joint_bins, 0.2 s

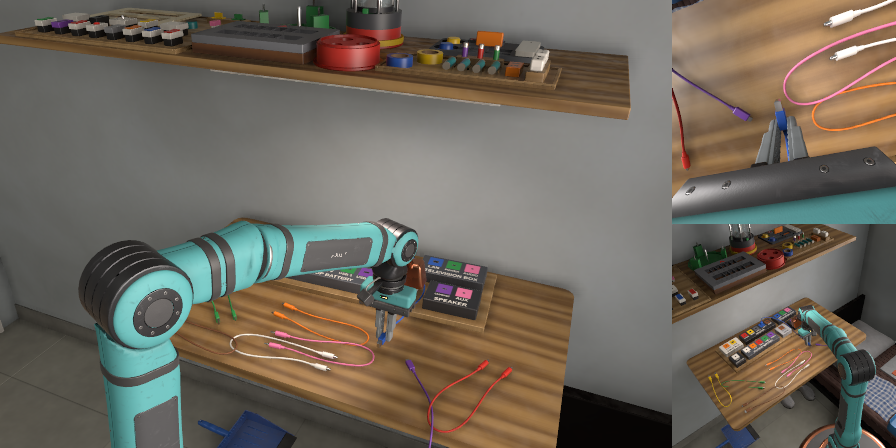R joints 10 0 110 -1 74 -19, 615 -100 53, -6 -1 -100, -17 98 0, 11. Base. Camera -248 -594 864, 71 52 -48, 59 -81 1

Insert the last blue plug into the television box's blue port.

124 126 124 131 130 187 19 128 128 128
